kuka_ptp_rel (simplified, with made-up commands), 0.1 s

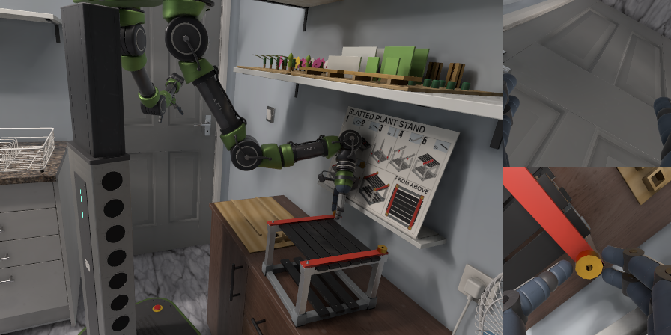R joints 37 25 80 -36 -112 -84, 466 -571 1009, 7 5 -100, 81 58 8, 27, tips 0 -22 145, 12 22 146, -12 22 146. L joints 41 36 76 -30 -114 -46, 532 685 1111, 33 34 -88, -94 6 -33, 126, tips 0 75 145, 12 -74 147, -12 -74 147. Torso joints 771. Base. Camera -440 -1066 1471, 66 68 -32, 73 -67 8

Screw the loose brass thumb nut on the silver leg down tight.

R: PTP_REL {A1 -0.08, A2 -0.33, A3 0.54, A4 -0.22, A5 1.33, A6 -2.36}
R: GRIP(31.4)
R: SET_thumb({thumb_x 0.0, thumb_y -1.5, thumb_z 1.0})
R: SET_middle({middle_x 0.0, middle_y 1.2, middle_z 0.4})
